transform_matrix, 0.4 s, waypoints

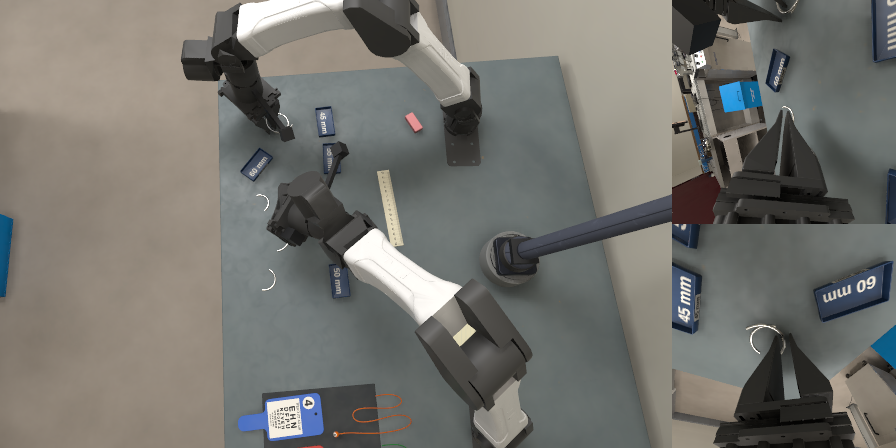R 459 -290 812, 0 2 -100, 72 69 1, 14. L 424 -142 855, 64 -40 -65, -58 31 -76, 5. Camera 332 165 1706, -1 -26 -96, -100 2 0
right matrix: -0.689 0.725 0.002 0.459 0.725 0.689 0.017 -0.290 0.011 0.013 -1.000 0.812; gripper: 0.014
left matrix: -0.501 -0.579 0.643 0.424 -0.865 0.305 -0.398 -0.142 0.034 -0.756 -0.654 0.855; gripper: 0.005

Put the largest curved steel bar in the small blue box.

right matrix: -0.685 0.729 -0.010 0.456 0.729 0.685 0.012 -0.293 0.016 0.002 -1.000 0.812; gripper: 0.003
left matrix: -0.501 -0.579 0.644 0.424 -0.865 0.305 -0.399 -0.142 0.035 -0.756 -0.653 0.855; gripper: 0.006
